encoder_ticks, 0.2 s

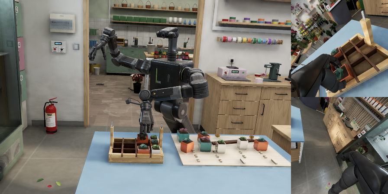R joints 123 87 -70 110 -85 104 -157, 326 -439 410, 0 0 -100, 100 0 0, 96, tips 15 -12 123, 21 106 124, 4 106 125, -13 107 122, -28 104 102. L joints 90 43 -102 98 51 -88 109, 534 269 79, 0 0 -100, -67 -75 0, 40, tips 15 -18 124, 24 -73 125, 7 -74 125, -10 -42 58, -22 -41 52. Torso joints 325. Base. Camera 1499 1213 657, -69 -67 -26, -71 71 5
3448,3039,1247,3296,1076,3227,263,96,15,-12,123,21,106,124,4,106,125,-13,107,122,-28,104,102,3066,2539,886,3162,2630,1052,3283,40,15,-18,124,24,-73,125,7,-74,125,-10,-42,58,-22,-41,52,325,0,0,2048

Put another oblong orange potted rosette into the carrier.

3448,3039,1247,3296,1076,3227,263,96,15,-12,123,21,106,124,4,106,125,-13,107,122,-28,104,102,3059,2537,884,3159,2623,1057,3287,25,15,-26,123,23,-70,125,7,-71,124,-11,-42,58,-21,-41,52,325,0,0,2048
